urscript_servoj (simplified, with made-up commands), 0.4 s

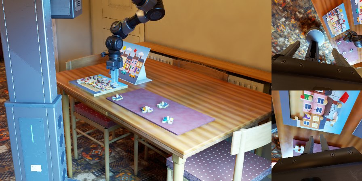R joints 56 45 -107 108 -55 -35 -103, 337 -300 847, 0 0 -100, 92 -38 0, 22. L joints 122 2 -94 132 -66 22 -137, 316 27 1257, 0 0 -100, 0 -100 0, 110. Torso joints 930. Base. Camera -1392 -494 1420, 94 4 -34, 5 -100 1
right: servoj([0.9718, 0.7927, -1.8591, 1.8770, -0.9606, -0.6022, -1.7956])
right: rq_move(204)
left: servoj([2.1223, 0.0432, -1.6343, 2.3052, -1.1558, 0.3761, -2.3881])
left: rq_move(0)
set_torso([0.930])
set_base([0.000, 0.000, 0.0000])

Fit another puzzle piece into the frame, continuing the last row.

right: servoj([0.8551, 1.1252, -1.8958, 1.9556, -0.6898, -0.5981, -2.1528])
